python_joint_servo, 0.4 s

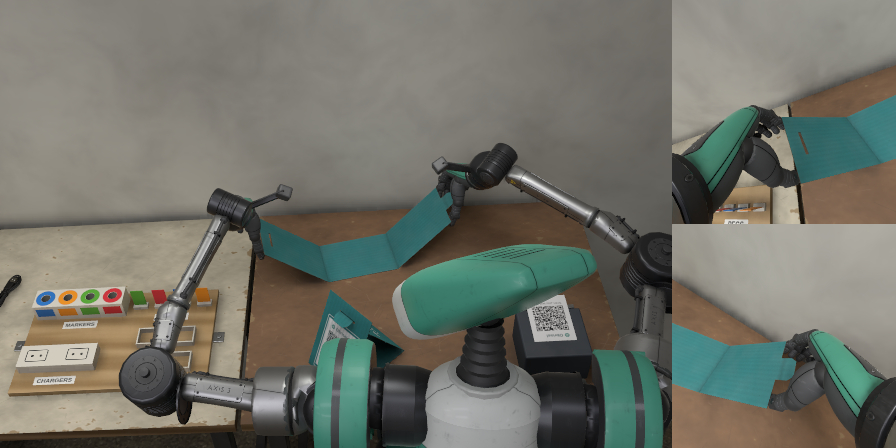R joints 113 21 -81 79 -106 66 -128, 660 50 101, -7 25 -97, 97 24 -1, 71, tips 15 4 124, 21 90 126, 4 90 125, -12 90 122, -28 91 108. L joints -17 87 55 111 76 -75 43, 537 435 112, 5 -14 -99, -93 -37 0, 71, tips 14 -4 124, 21 -90 125, 4 -90 125, -12 -90 122, -27 -92 108. Torso joints 105. Base. Camera -584 77 1247, 71 12 -69, 11 -99 -7
right.servo_j([1.966, 0.363, -1.411, 1.384, -1.852, 1.154, -2.227])
right.gripper.move(0.071)
right.move_thumb(0.015, 0.004, 0.124)
right.move_index(0.021, 0.090, 0.126)
right.move_middle(0.004, 0.090, 0.125)
right.move_ring(-0.012, 0.090, 0.122)
right.move_little(-0.028, 0.091, 0.108)
left.servo_j([-0.298, 1.522, 0.952, 1.935, 1.329, -1.311, 0.759])
left.gripper.move(0.071)
left.move_thumb(0.014, -0.004, 0.124)
left.move_index(0.021, -0.090, 0.125)
left.move_middle(0.004, -0.090, 0.125)
left.move_ring(-0.012, -0.090, 0.122)
left.move_little(-0.027, -0.092, 0.108)
torso.move(0.105)
base.move(0.000, 0.000, 0.000)

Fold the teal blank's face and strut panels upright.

right.servo_j([2.034, 0.242, -1.422, 1.348, -1.888, 1.206, -2.150])
right.move_index(0.021, 0.089, 0.126)
right.move_middle(0.004, 0.091, 0.125)
right.move_ring(-0.012, 0.091, 0.122)
right.move_little(-0.028, 0.091, 0.109)
left.servo_j([-0.293, 1.773, 0.946, 1.869, 1.493, -1.329, 0.871])
left.gripper.move(0.069)
left.move_thumb(0.016, -0.006, 0.125)
left.move_index(0.021, -0.089, 0.125)
left.move_middle(0.004, -0.089, 0.125)
left.move_little(-0.028, -0.092, 0.108)
